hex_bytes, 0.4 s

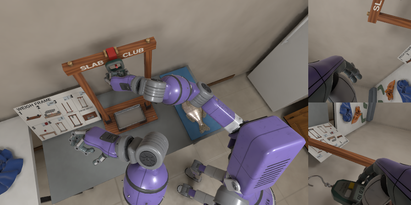R -129 613 400, -27 40 88, -94 10 -34, 46, tips 17 17 127, 23 77 126, 3 79 128, -10 41 66. L -185 531 72, -65 67 -34, 69 35 -63, 70, tips 15 -4 125, 23 -89 126, 7 -89 125, -10 -40 66. Base. Camera 1946, 3 92 40, 100 -3 0

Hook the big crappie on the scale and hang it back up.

77E7EA798800800800AC08008008008008008007FE7F3814800800800800800800800800800458800800800800800800800800800800800800800800800
